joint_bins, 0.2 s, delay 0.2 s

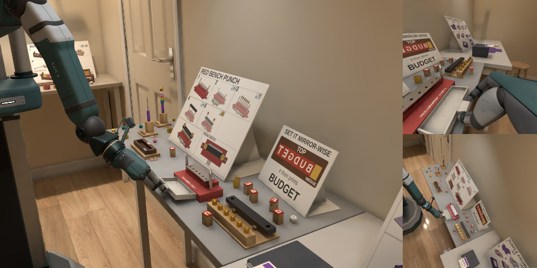R joints -37 60 100 -33 53, 557 416 32, 4 63 -77, 100 -5 1, 12, tips 16 28 124, 16 65 125, 6 45 62. Torso joints 666. Base. Camera 1389 96 474, -83 45 -32, 48 88 -3

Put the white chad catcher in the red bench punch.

128 131 126 127 128 0 128 128 128 128 128 128 128 128 128 128 128 128 128
